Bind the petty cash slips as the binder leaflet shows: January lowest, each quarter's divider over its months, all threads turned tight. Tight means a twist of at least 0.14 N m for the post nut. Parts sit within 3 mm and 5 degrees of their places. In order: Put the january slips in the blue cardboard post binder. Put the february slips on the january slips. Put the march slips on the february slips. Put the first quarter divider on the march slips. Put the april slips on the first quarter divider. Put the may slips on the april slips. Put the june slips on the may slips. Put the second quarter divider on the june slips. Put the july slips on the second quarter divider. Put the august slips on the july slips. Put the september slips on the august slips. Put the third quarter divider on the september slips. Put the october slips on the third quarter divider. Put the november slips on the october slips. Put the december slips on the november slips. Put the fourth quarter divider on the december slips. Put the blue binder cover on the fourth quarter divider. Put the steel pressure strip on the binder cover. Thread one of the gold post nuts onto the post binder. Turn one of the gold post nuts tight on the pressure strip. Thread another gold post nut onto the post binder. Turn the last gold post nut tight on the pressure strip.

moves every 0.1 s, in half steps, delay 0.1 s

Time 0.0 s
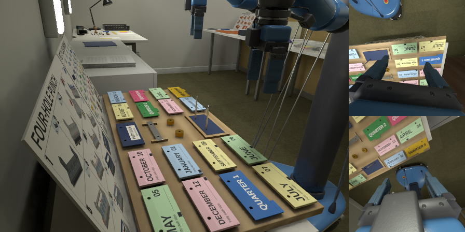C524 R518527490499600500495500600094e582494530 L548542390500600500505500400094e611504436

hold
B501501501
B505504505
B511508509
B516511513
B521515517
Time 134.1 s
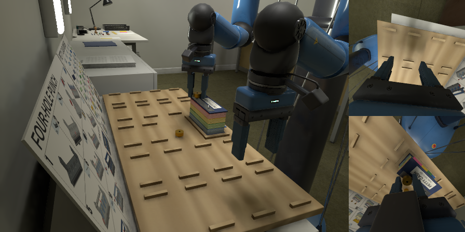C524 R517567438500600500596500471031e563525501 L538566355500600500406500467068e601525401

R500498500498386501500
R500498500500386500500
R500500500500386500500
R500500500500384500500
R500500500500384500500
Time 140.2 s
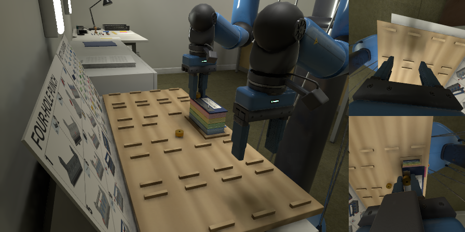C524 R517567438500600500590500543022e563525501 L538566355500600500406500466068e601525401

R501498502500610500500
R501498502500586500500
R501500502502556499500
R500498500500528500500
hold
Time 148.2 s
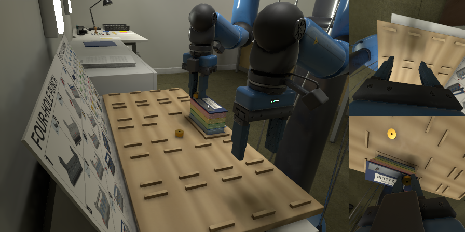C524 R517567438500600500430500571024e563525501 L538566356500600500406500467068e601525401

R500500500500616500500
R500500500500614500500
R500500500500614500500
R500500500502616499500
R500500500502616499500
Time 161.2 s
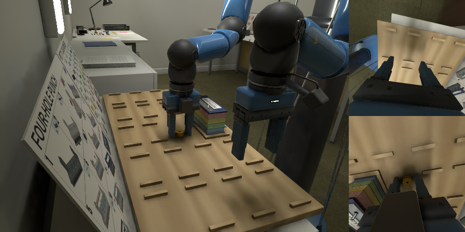C524 R504588412500600500406500466041e548520478 L538566355500600500406500467068e601525401

hold
R500500500
hold
hold
hold
hold
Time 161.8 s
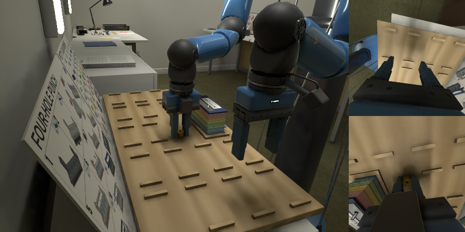C524 R504588412500600500406500466024e548520478 L538566355500600500406500467068e601525401

hold
R500492500
R500478500
R500454500
R500424500
R508408504
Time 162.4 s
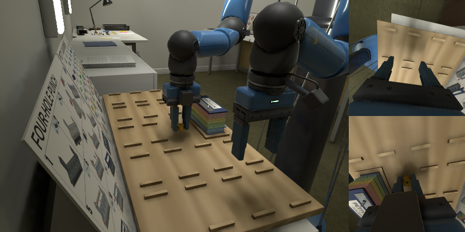C524 R504580412500600500406500467024e548520478 L538566355500600500406500467068e601525401

R526412510
R538434516
R544466516
R538490516
R526498510
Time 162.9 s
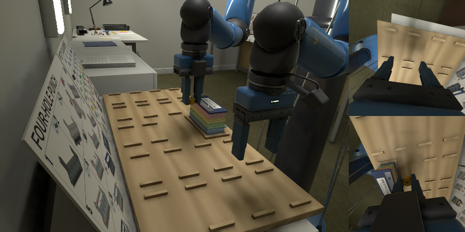C524 R511563415500600500406500467024e551522481 L538566355500600500406500467068e601525401

R514500504500500500500
hold
hold
hold
R507500502
R514500504
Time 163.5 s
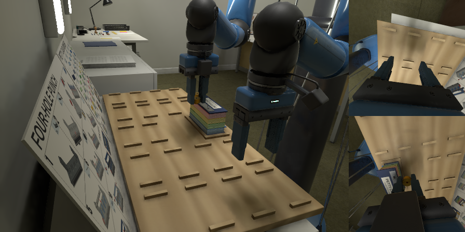C524 R515563416500600500406500467024e553522483 L538566355500600500406500467068e601525401

R529500510
R540500514
R536502513
R523502507
R511500504
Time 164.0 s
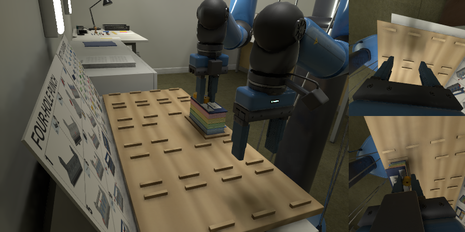C524 R522564418500600500406500467024e557524488 L538566355500600500406500467068e601525401

R507500502
R503504500
R500508500
R500510500
R501510502
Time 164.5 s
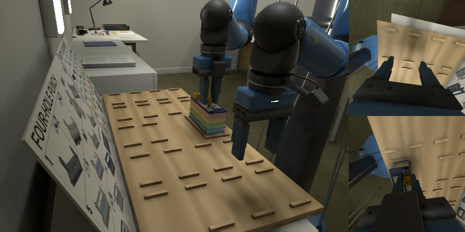C524 R524565419500600500406500467024e558524489 L538566355500600500406500467068e601525401

R501508502
R500506500
hold
R500502500
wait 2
R500502500500544500500
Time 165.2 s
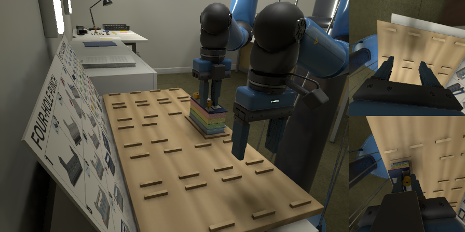C524 R524567419500600500406500467024e558524489 L538566355500600500406500467068e601525401

R500502500500588500500
R500502500500602500500
R500502500500604500500
R501502502502604499500
R501502502502606499500
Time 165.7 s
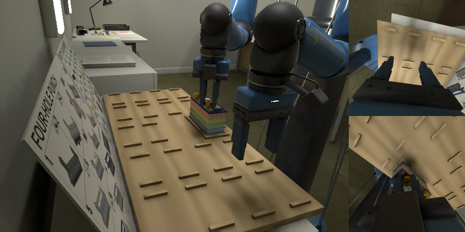C524 R524567419500600500404500528024e558524490 L538566356500600500406500467068e601525401

R501502502502606499500
R501502502500604500500
R501502502500604500500
R503502500502604499500
R503502500502604499500
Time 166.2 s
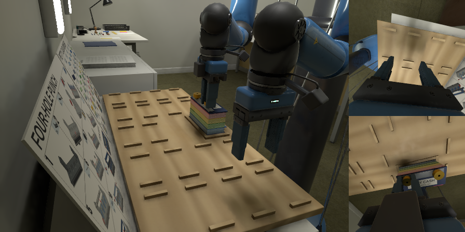C524 R524567419500600499481501598024e558524490 L538566355500600500406500467068e601525401

R503502500502604499500
R503502500500604500500
R503502500500604500500
R503502500502604499500
R504502499502604499500
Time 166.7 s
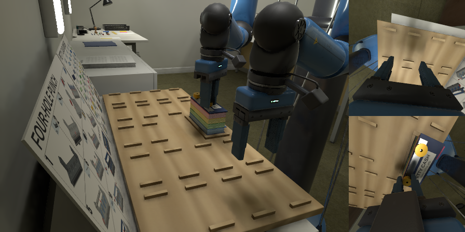C524 R524567419500600500572501570024e558524490 L538566356500600500406500467068e601525401

R503502498500604500500
R503502498500600500500
R503502498500580500500
R503502498499554498500
R502502499499528498500
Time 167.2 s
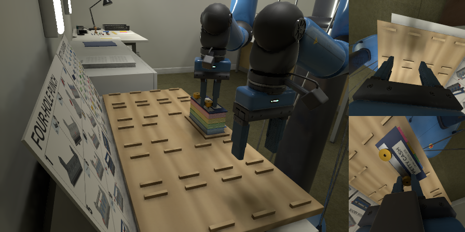C524 R524567420499600500599501485024e558524490 L538566356500600500406500467068e601525401

hold
hold
R500500500500500500500
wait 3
R500500500500500500510
R500500500500500500507
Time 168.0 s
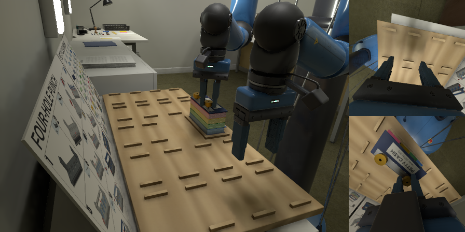C524 R524567420500600500596500473024e558524490 L538566355500600500406500466068e601525401

hold
hold
R500500500500496500500
R502500499500460500500
R502500499500414500500
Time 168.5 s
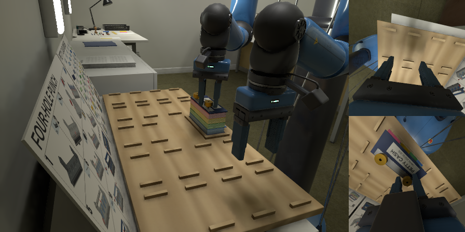C524 R524567420500600500597500474031e558524490 L538566355500600500406500467068e601525401

R502500499500390500500
R502500499500386500500
R500500500499386498500
R500500500499386498500
R500500500500386500500
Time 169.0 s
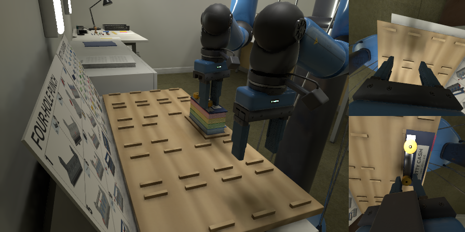C524 R524567419500600500575500566031e558524490 L538566355500600500406500467068e601525401

R500500500500384500500
R500498500500384500500
R500498500498384501500
R500500500498386501500
R500500500500386500500
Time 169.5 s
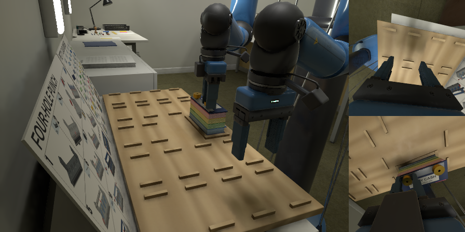C524 R524567419500600500475500597031e558524490 L538566355500600500406500467068e601525401

R500500500500384500500
R500500500500384500500
R500500500500386500500
R500498500500386500500
R500498500500384500500
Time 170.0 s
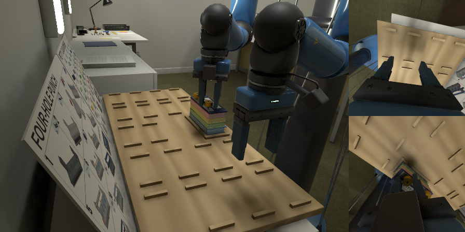C524 R524567419500600500402500521031e558524490 L538566355500600500406500467068e601525401

R500500500500384500500
R500500500500384500500
R500500500500386500500
R500500500498386501500
R500498500497386500500
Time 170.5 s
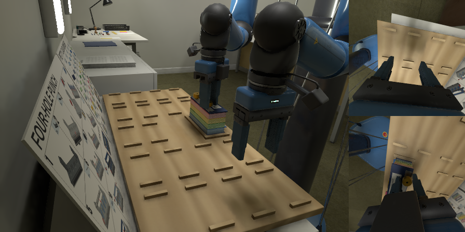C524 R524567419500600500430500429031e558524489 L538566355500600500406500467068e601525401

R501498502500384500500
R500500500500384500500
R500500500500386500500
R500498500498388501500
R500498500498408501500
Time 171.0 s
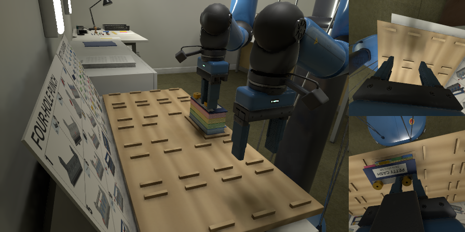C524 R524567419500600500542500409031e558524490 L538566355500600500406500467068e601525401

R500500500500438500500
R500500500500468500500
hold
R500500500500498500500
hold
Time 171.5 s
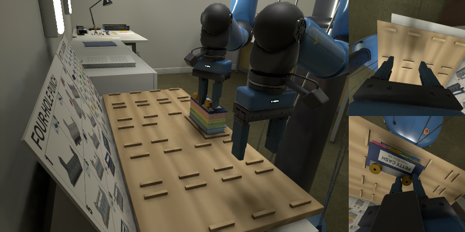C524 R524567419500600500581500442031e558524490 L538566355500600500406500467068e601525401

R501500502500500500481
hold
hold
hold
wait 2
R502500499500504500500
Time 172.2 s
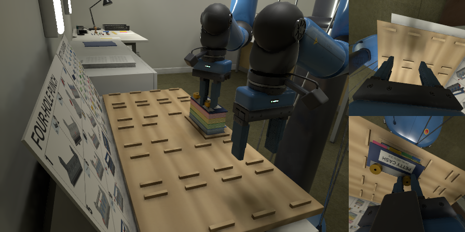C524 R524567419500600500581500442022e558524490 L538566355500600500406500467068e601525401

R502500499500540500500
R502500499500586500500
R502500499500610500500
R500500500500616500500
R500500500500616500500
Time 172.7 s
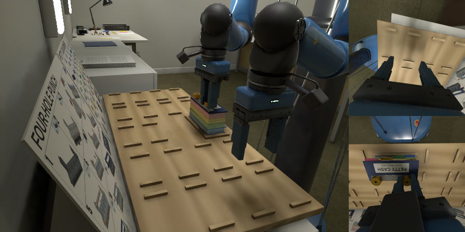C524 R524567419500600500539500408022e558524490 L538566356500600500406500467068e601525401

R500500500502614499500
R500500500502614499500
R500500500500616500500
R500500500500616500500
R500500500502616499500
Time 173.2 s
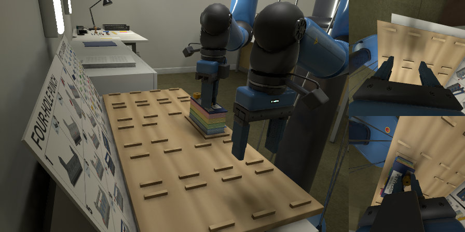C524 R524567419500600500435499424022e558524490 L538566355500600500406500466068e601525401

R501500502502616499500
R501500502502614499500
R501500502502614499500
R503500500502616499500
R503500500502616499500
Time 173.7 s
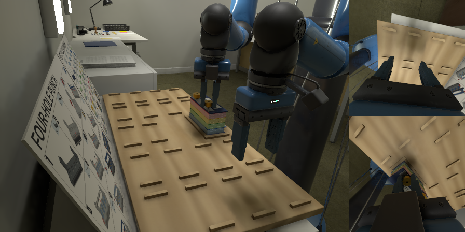C524 R524567419499600500403500524022e558524490 L538566355500600500406500466068e601525401

R503500500502614499500
R503500500502616499500
R503500500499616498500
R503500500499614498500
R503500500502614499500
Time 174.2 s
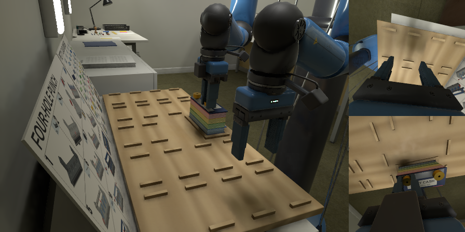C524 R524567419500600500468500595022e558524490 L538566355500600500406500467068e601525401

R502500499502616499500
R502500499500616500500
R502500499500614500500
R502500499500616500500
R502500499500616500500
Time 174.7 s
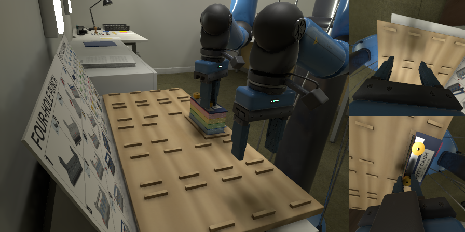C524 R524567419500600500578500563022e558524490 L538566356500600500406500467068e601525401

R502500499500612500500
R502500499500590500500
R502500499500562500500
R502500499500534500500
hold
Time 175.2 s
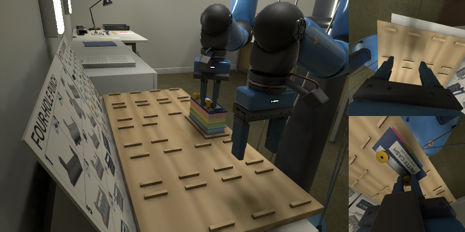C524 R524567419500600500598500478022e558524490 L538566356500600500406500467068e601525401

hold
R502500499500500500510
R502500499500500500509
hold
hold
hold
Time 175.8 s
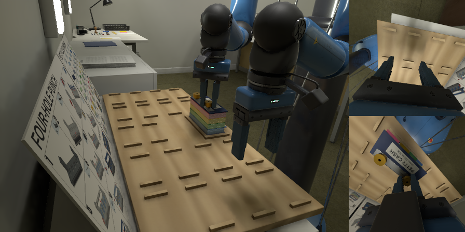C524 R524567419499600500596501472022e558524490 L538566356500600500406500467068e601525401

R500498500
R498498501500496500500
R498500501499460498500
R500500500499414498500
R500500500500390500500
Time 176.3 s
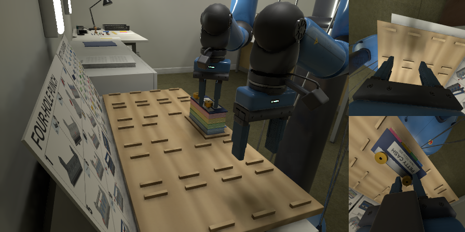C524 R524567419500600500599500485031e558524490 L538566355500600500406500466068e601525401

R500500500500384500500
R500500500500384500500
R500498500498386501500
R500498500498386501500
R500500500500386500500
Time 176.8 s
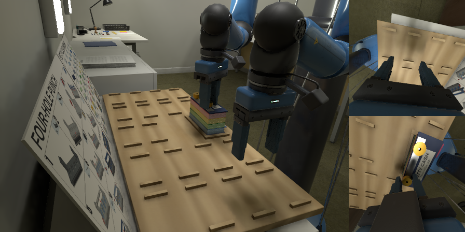C524 R524567419500600500568500574031e558524490 L538566355500600500406500467068e601525401

R500500500500384500500
R500500500500384500500
R501500502500384500500
R501500502500386500500
R500500500500386500500
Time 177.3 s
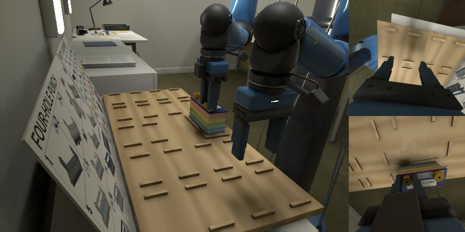C524 R524567419500600500454500589031e558524490 L538566355500600500406500467068e601525401

R500498500500384500500
R500498500500384500500
R502500499500386500500
R500500500500386500500
R500500500500384500500
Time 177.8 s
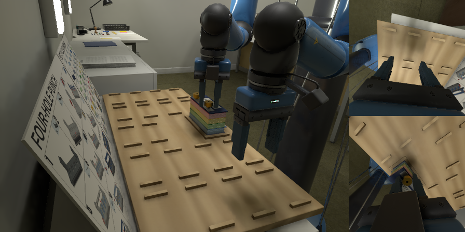C524 R524567419500600500400500499031e558524490 L538566355500600500406500467068e601525401

R500500500499384498500
R500500500499384498500
R500498500498386501500
R500498500498386501500
R500500500500384500500
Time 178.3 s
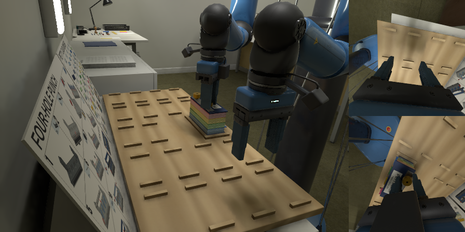C524 R524567419500600500456500410031e558524490 L538566355500600500406500467068e601525401

R500500500500384500500
R500500500498386501500
R500500500498388501500
R501500502500408500500
R501498502500438500500
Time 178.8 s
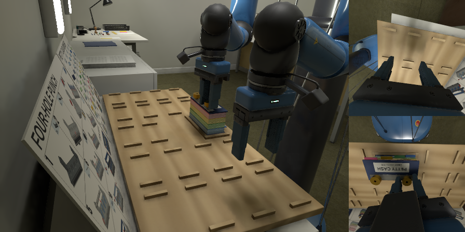C524 R524567419499600500561500420031e558524490 L538566355500600500406500467068e601525401

R500498500500468500500
hold
R500500500500498500500
hold
R500500500500500500480
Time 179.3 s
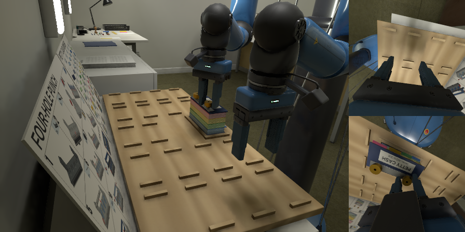C524 R524567419500600500582500442031e558524490 L538566355500600500406500467068e601525401

hold
hold
hold
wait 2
R500500500500504500500
R500500500500540500500
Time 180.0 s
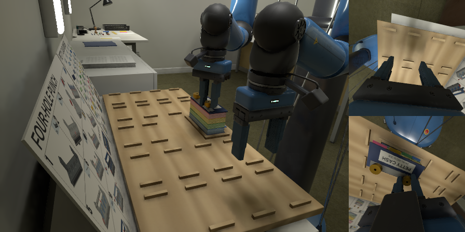C524 R524567419500600500582500442024e558524490 L538566355500600500406500467068e601525401

R500500500500586500500
R500500500500610500500
R500500500500614500500
R500500500500614500500
R500500500500616500500
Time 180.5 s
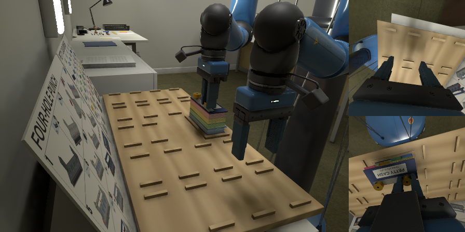C524 R524567419500600500518500402024e558524490 L538566355500600500406500467068e601525401

R500500500502616499500
R500500500502616499500
R500500500500614500500
R501500502500614500500
R500500500502616499500
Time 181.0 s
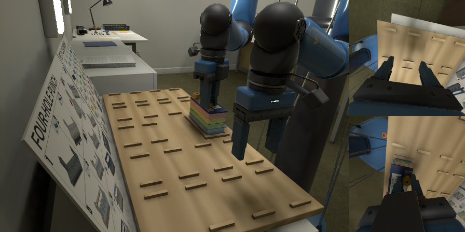C524 R524567419500600500420500440024e558524490 L538566355500600500406500467068e601525401

R500500500502616499500
R501500502500616500500
R501500502500616500500
R501500502502616499500
R501500502502614499500
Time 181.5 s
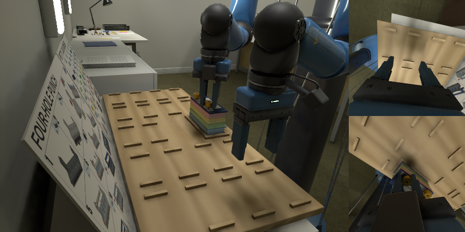C524 R524567419499600500406500534024e558524490 L538566355500600500406500467068e601525401

R503500500500614500500
R502500499500616500500
R500500500500616500500
R500500500500614500500
R502500499500614500500
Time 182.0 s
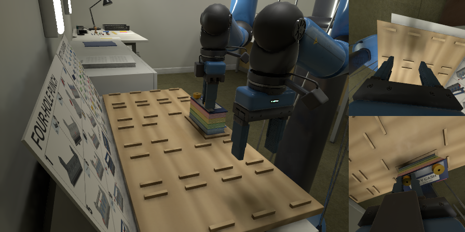C524 R524567419500600500500500600024e558524490 L538566356500600500406500467068e601525401

R502500499500616500500
R502500499500616500500
R502500499500614500500
R502500499500614500500
R502500499502614499500
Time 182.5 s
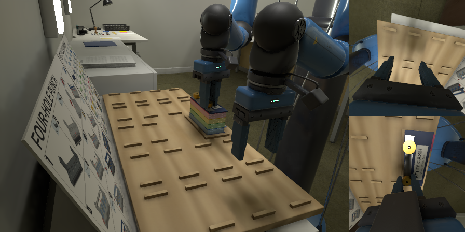C524 R524567419499600500589500545024e558524490 L538566356500600500406500467068e601525401

R502500499502592499500
R502500499500562500500
R502500499500532500500
R500500500499510498500
hold
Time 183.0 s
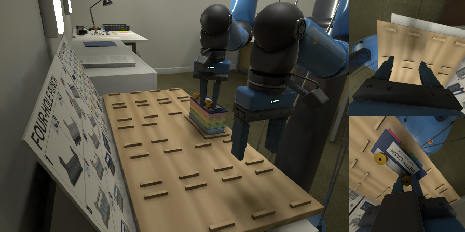C524 R524567419500600500597500474024e558524490 L538566356500600500406500467068e601525401

R502500499500500500500
hold
R502500499500500500510
R502500499500500500507
hold
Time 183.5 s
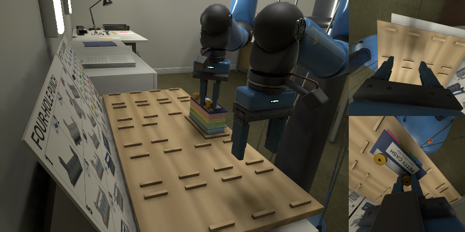C524 R524567419500600500596500473024e558524490 L538566356500600500406500467068e601525401

R500500500
R500500500500496500500
R498500501500460500500
R498498501500414500500
R500498500499390498500
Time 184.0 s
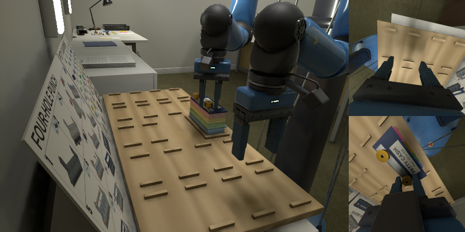C524 R524567419500600500600500495031e558524490 L538566355500600500406500466068e601525401

R502500499499386498500
R500500500498386501500
R500500500498384501500
R501500502500384500500
R501500502500386500500
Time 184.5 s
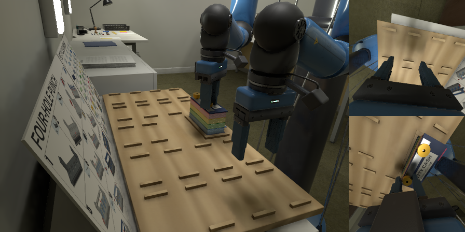C524 R524567419500600500550500587031e558524490 L538566355500600500406500467068e601525401

R500498500500386500500
R500500500500384500500
R500500500500384500500
R500500500500386500500
R500498500500386500500
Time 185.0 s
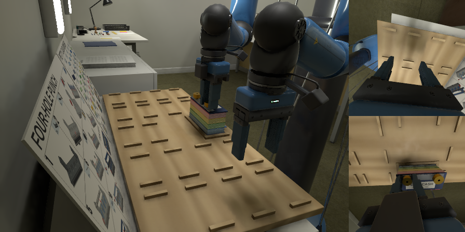C524 R524567419500600500445500583031e558524490 L538566355500600500406500467068e601525401

R500500500500384500500
R500500500500384500500
R500500500500384500500
R500498500499386498500
R500498500499386498500
